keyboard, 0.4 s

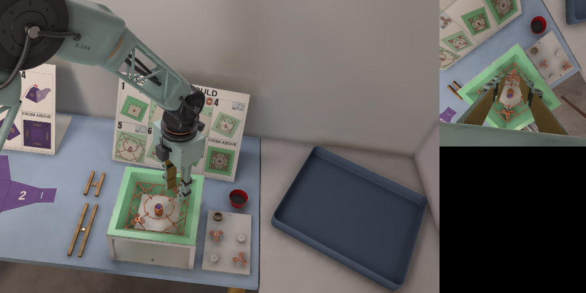R -26 971 718, 0 100 0, 65 0 -76, 43. Camera 1126, 7 73 67, 99 -10 0

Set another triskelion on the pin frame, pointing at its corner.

> a1 f5 x2
